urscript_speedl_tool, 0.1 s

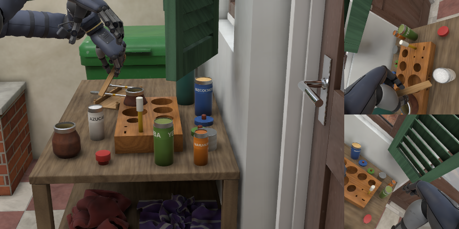R -196 239 1198, 0 100 0, 100 0 2, 96, tips 15 -12 123, 21 106 124, 4 106 125, -13 107 122, -28 104 102. L -192 391 1444, 2 91 42, -83 -22 51, 4, tips 15 -33 125, 15 -61 125, 7 -45 64, -10 -42 58, -22 -40 52. Base. Camera 1321, -1 35 94, 100 1 0

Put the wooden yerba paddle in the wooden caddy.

speedl(in_tool([0.000, 0.000, 0.000, 0.00, 0.00, 0.00]), a=5) # right
rq_move(0) # right
set_thumb([0.000, 0.000, 0.000]) # right
set_index([0.000, 0.000, 0.000]) # right
set_middle([0.000, 0.000, 0.000]) # right
set_ring([0.000, 0.000, 0.000]) # right
set_little([0.000, 0.000, 0.000]) # right
speedl(in_tool([0.069, -0.107, -0.082, 0.34, -0.65, 0.77]), a=5) # left
rq_move(255) # left
set_thumb([0.000, 0.000, 0.000]) # left
set_index([0.000, 0.000, 0.000]) # left
set_middle([0.000, 0.000, 0.000]) # left
set_ring([0.000, 0.000, 0.000]) # left
set_little([0.000, 0.000, 0.000]) # left
set_base([0.000, 0.000, 0.00])
